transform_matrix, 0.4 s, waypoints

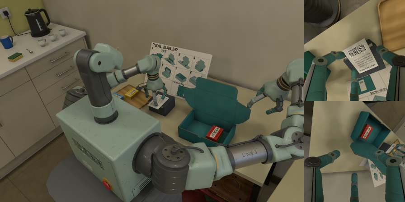R 615 -225 250, 4 46 -89, -2 89 46, 80, tips 0 -48 147, 42 24 147, -42 24 147. L 500 277 115, 3 0 -100, -11 99 -1, 76, tips 0 68 146, 31 -18 147, -31 -18 146. Base. Camera -220 -469 951, 52 57 -63, 67 -73 -11
right matrix: -0.999 -0.021 0.037 0.615 -0.001 0.887 0.461 -0.225 -0.042 0.461 -0.887 0.250; gripper: 0.080; thumb: 0.000 -0.048 0.147; index: 0.042 0.024 0.147; middle: -0.042 0.024 0.147
left matrix: -0.994 -0.105 0.030 0.500 -0.105 0.994 -0.002 0.277 -0.030 -0.005 -1.000 0.115; gripper: 0.076; thumb: 0.000 0.068 0.146; index: 0.031 -0.018 0.147; middle: -0.031 -0.018 0.146
base: 0.000 0.000 0.000

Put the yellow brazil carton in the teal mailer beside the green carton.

right matrix: -0.999 -0.020 0.035 0.615 -0.001 0.888 0.461 -0.225 -0.041 0.460 -0.887 0.250; thumb: 0.000 -0.048 0.146; middle: -0.042 0.025 0.147
left matrix: -0.996 -0.087 0.006 0.527 -0.087 0.996 -0.001 0.435 -0.006 -0.002 -1.000 0.109; thumb: 0.000 0.067 0.146; index: 0.031 -0.017 0.147; middle: -0.031 -0.017 0.146
